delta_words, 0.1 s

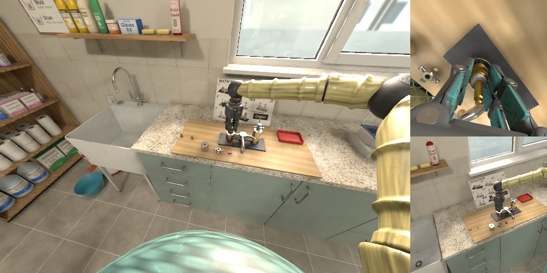R 153 497 636, 1 100 0, 93 -1 36, 27. Base. Camera 612, 0 66 75, 100 0 0

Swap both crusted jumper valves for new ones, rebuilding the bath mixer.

R left 1 down 1 near 1 open 18
